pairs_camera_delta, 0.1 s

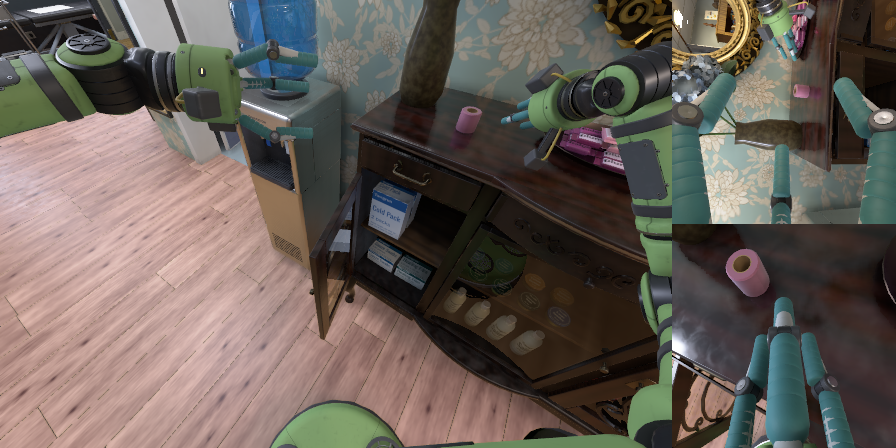R 372 -217 534, 6 -21 98, 96 -25 -11, 33. L -37 -170 348, 98 -2 21, -1 99 14, 83. Camera 1406, 0 -66 -76

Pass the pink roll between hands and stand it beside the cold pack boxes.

R: position x=-23 y=-57 z=+39 rotation rx=-3.5 ry=+4.4 rz=-2.5 grip=-4 | L: position x=-4 y=-1 z=+2 rotation rx=-3.0 ry=+5.0 rz=-11.0 grip=-3
